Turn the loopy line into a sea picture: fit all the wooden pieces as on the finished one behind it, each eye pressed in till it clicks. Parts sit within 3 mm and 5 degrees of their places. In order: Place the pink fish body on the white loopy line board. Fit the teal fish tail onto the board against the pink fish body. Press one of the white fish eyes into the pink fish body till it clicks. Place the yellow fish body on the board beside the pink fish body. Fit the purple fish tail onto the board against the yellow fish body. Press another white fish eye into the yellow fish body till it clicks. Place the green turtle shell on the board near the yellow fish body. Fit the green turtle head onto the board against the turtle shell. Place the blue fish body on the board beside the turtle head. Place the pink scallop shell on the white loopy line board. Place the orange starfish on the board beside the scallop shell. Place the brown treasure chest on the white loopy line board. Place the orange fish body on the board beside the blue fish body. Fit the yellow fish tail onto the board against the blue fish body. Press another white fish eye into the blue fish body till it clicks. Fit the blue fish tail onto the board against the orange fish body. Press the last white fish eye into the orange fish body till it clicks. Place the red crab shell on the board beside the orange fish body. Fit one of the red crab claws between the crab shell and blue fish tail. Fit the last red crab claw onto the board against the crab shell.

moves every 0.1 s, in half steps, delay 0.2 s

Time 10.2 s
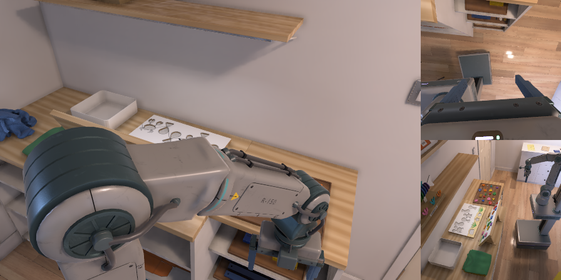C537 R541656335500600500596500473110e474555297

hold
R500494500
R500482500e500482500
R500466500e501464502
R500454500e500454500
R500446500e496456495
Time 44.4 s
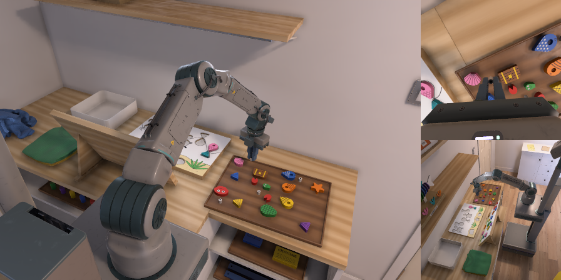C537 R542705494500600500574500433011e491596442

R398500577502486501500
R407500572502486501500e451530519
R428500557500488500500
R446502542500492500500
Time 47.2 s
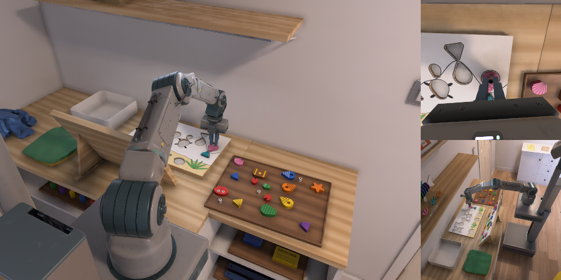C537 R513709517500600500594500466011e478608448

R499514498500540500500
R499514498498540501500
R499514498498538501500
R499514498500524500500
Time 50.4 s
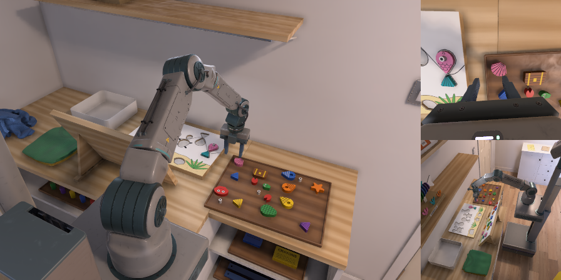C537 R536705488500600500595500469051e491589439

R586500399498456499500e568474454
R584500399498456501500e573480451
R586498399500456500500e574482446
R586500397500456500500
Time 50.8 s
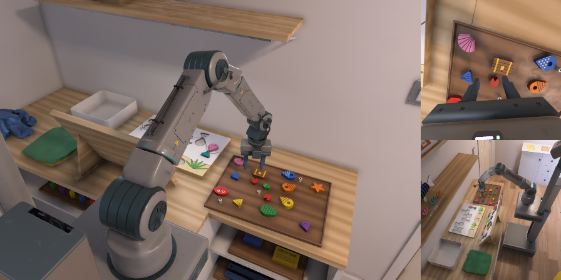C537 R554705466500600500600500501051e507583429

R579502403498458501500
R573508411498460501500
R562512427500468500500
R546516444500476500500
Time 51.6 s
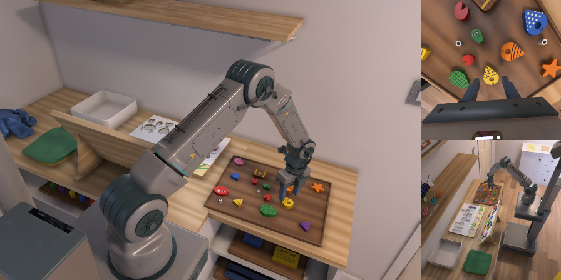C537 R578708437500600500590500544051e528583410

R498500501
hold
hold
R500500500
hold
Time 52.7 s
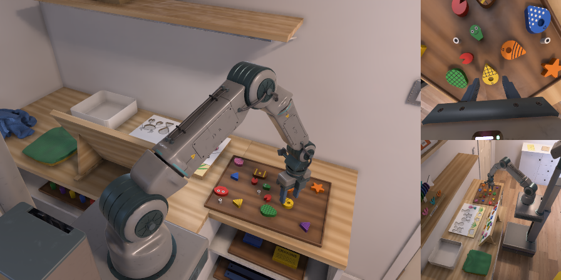C537 R578711437500600500589500545051e529585411

R498514501
hold
hold
hold
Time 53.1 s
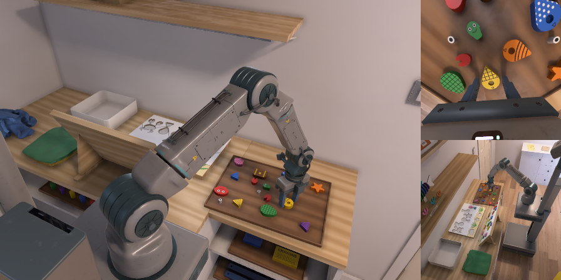C537 R578715437500600500589500545051e530587411

R500500500500498500460
R500500500500498500460
R500500500500500500460
hold
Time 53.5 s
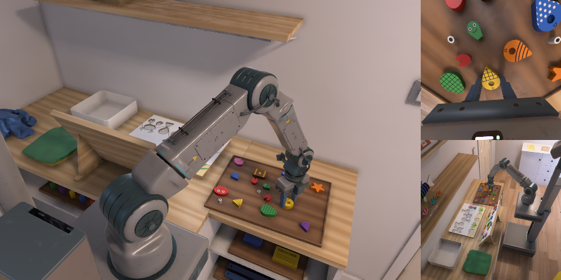C537 R578715437500600500589500545040e531587411

R500496500
R500490500
R497478503
R490462509500504500500
R471452530500510500500
R448452557500518500500
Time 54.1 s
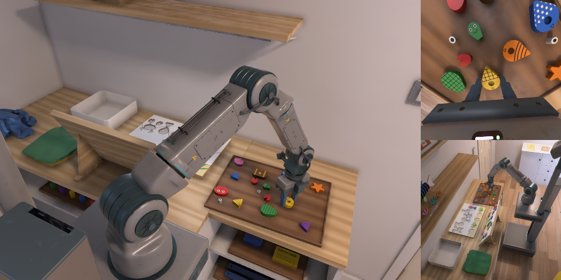C537 R577712437500600500589500545040e529584411

R426464581500526500500e430478551
R413480593501530502500e424490559
R409492601500532500500
R407498601500532500500
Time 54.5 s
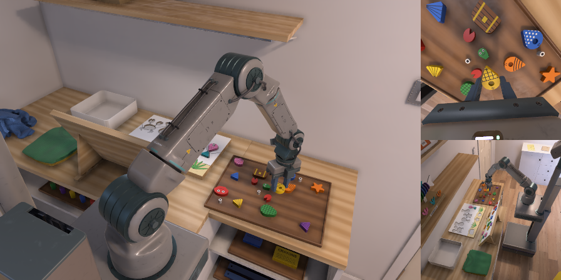C537 R566704450500600500595500531040e515579420

R407500599500532500500
R409498599502532499500
R407500599502532501500
R407500601501532502500
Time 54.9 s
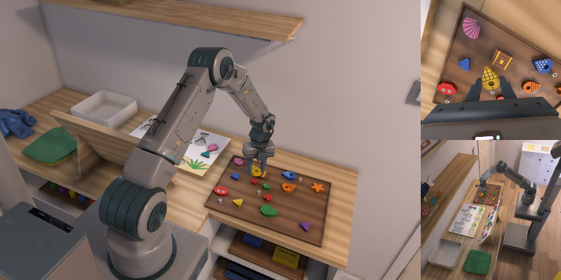C537 R544703474500600500600500505040e499582432

R407500601500532500500
R407500599502532499500e422540540
R406500597502532499500
R407498599500532500500
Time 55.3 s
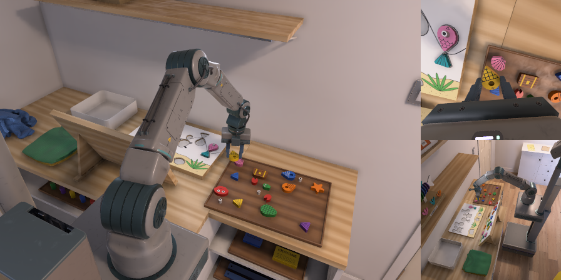C537 R527703493500600500599500484040e484589441

R410500596500532500500
R416504588502530499500
R428508574502524501500
R446512556502518501500
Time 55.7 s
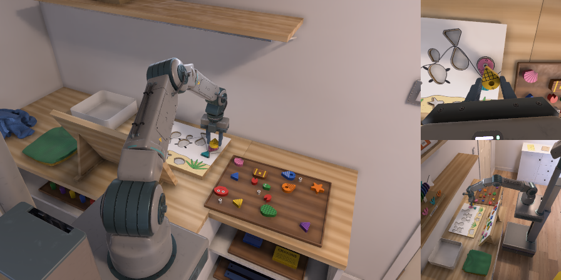C537 R506703516500600500591499459040e472601447

R465514538500514500500
R481512520500508500500
R490508509
hold
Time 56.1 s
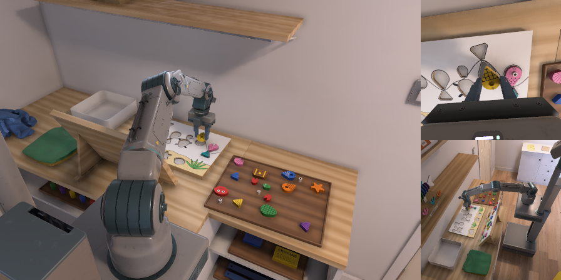C537 R498706524500600499586499450040e470611450

hold
hold
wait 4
R502512499
R502522499500502500500
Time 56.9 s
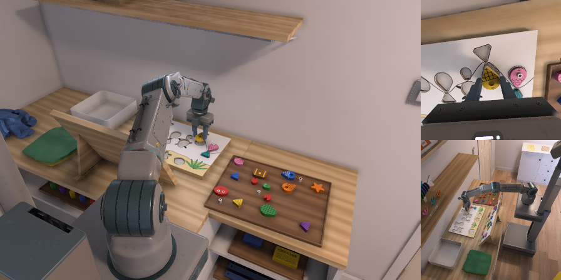C537 R497706525500600500586500449040e470611450

R502524501
R501518502
R500516500
R500514500
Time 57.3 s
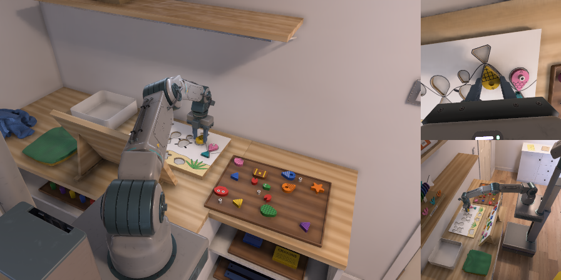C537 R497711525500600500586500449040e470615451

R500510500
R502510499
hold
hold
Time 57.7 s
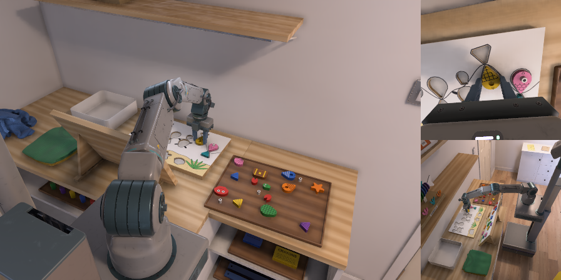C537 R497712525500600500586500449040e470616451

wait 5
R500508500500500500510
hold
hold
hold
R502496499
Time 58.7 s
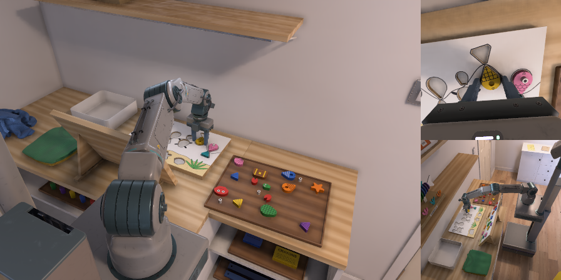C537 R497713525500600500586500449050e471616451

R502488499
R502480499
R500474500
R500480500
R500488500
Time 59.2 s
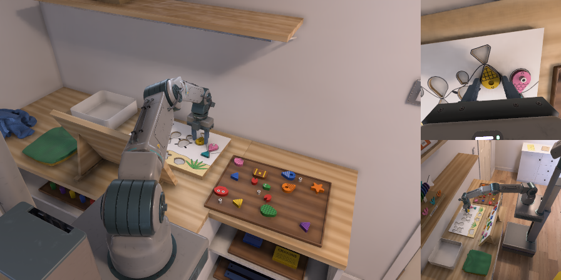C537 R498710525500600500586500449050e470614450

hold
hold
hold
hold
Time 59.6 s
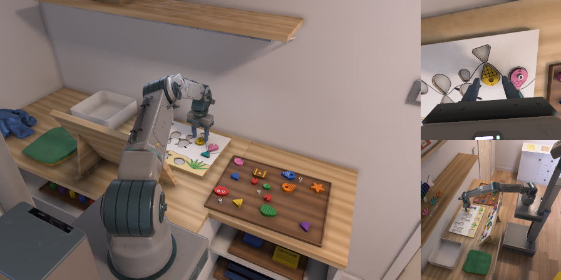C537 R497708525500600500586500449050e470613450

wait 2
R501498498500500500491
R508496491500502500500
R525492472502508499500
R546490446503514497500e496440487
R567490419505522496500e501424481
R583494400505526496500e511424476
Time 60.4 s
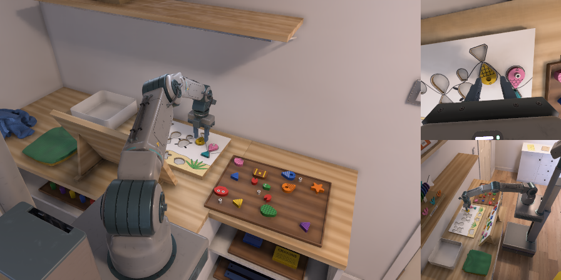C537 R502707519501600501583500444041e470605449

R590498391505528496500e525430474
R592500391505530494500
R588500392505530494500
R588500392505528494500
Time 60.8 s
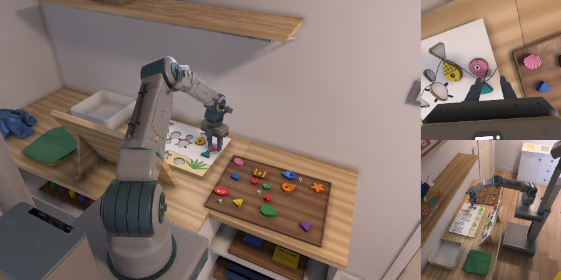C537 R518706500504600505572501431041e475590443

R590500391504528493500
R590500389504528493500
R588500390504528493500
R590498389503528495500
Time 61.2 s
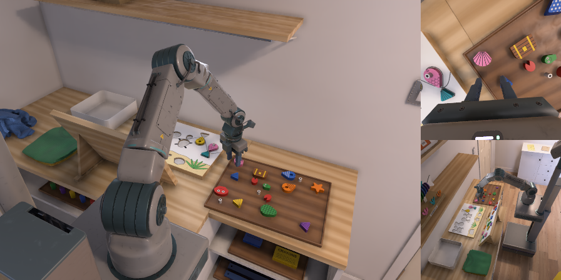C537 R536706477510599507556500417041e486581437

R590500389502528493500
R590500391502530493500e562486464
R588500390502530493500e564490462
R588498390502528493500e566492455
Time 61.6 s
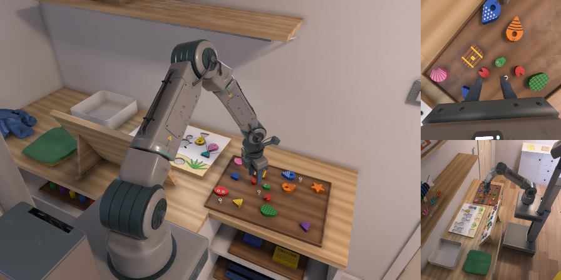C537 R555706453516598507538500407041e500577428

R588498390502528491500
R586500390502528491500
R578502399500526494500
R571504410500522494500
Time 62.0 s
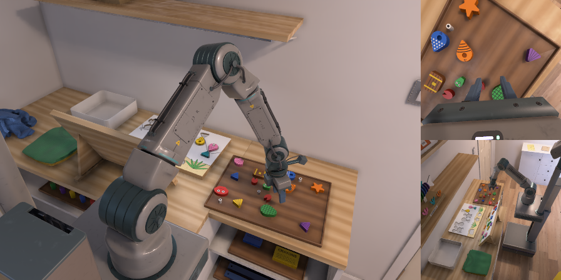C537 R573706430523597504517500401041e514576418

R556506431501518496500
R539510449499514496500
R522508470499508498500
R511504488
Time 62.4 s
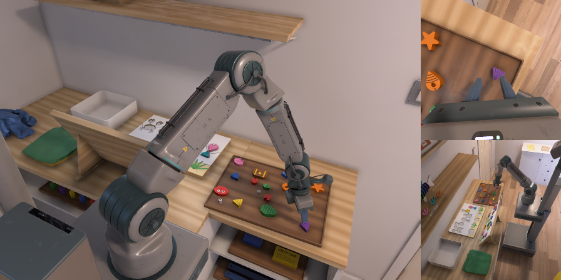C537 R587707413526596501502500400041e524578411

R505500496
R500500500499500498500
hold
R498500501
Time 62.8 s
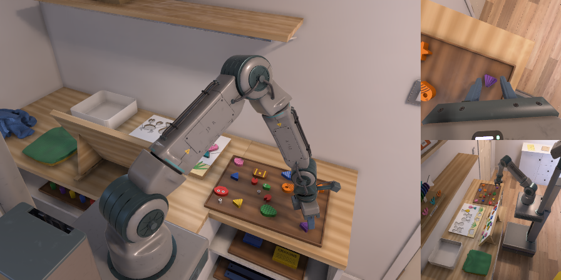C537 R589708410527596500500500400041e525578410

hold
hold
R498510501
R496522501
R498528501
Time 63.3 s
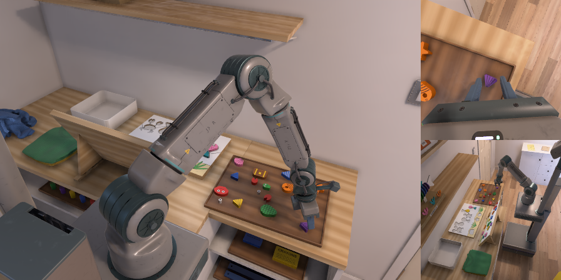C537 R588709410528596500499500400041e525578410

R499528498
R500522500
R500514500
hold
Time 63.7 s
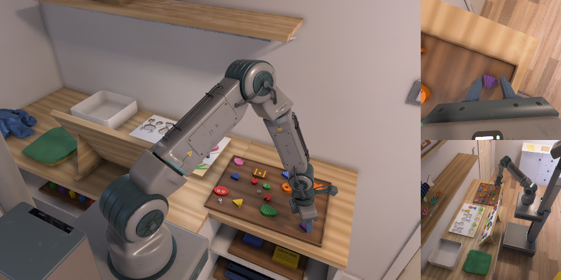C537 R588714410528596500500500400041e528582409

hold
hold
R499500498500500500460
hold
R500500500
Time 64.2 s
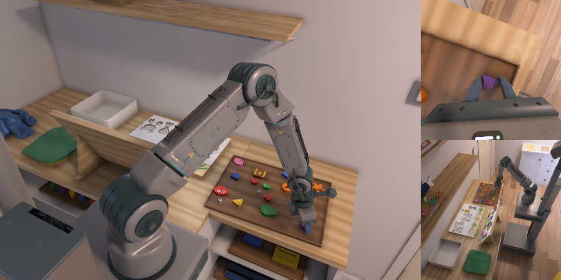C537 R588715410528596500499500400036e529582409

hold
R500496500
R500490500
R497478505500498500500
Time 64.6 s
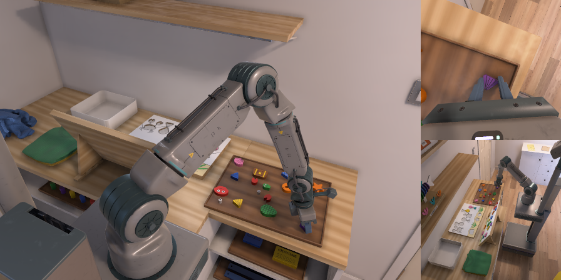C537 R588715410528596500499500400031e529582409

R491462513500494500500
R478454532500488500500
R460452562500476500500
R443464588500466500500
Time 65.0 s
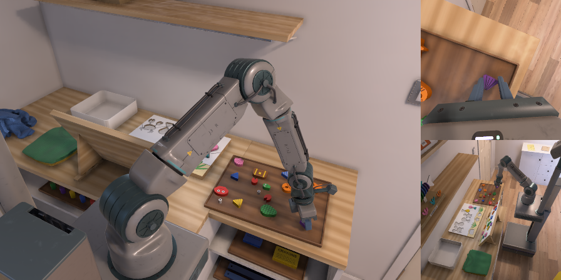C537 R586708413528596501504500400031e524577410

R433480604498460501500
R430492607498458501500
R429498611501458502500
R429500609502458501500
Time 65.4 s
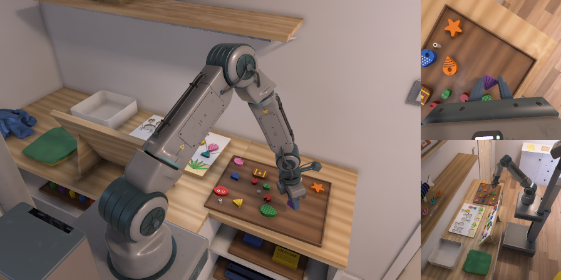C537 R575703431527596507527499404031e513572416

R429500609500458500500
R429500609500458500500e451508540
R427500610500458500500
R429500609500458500500
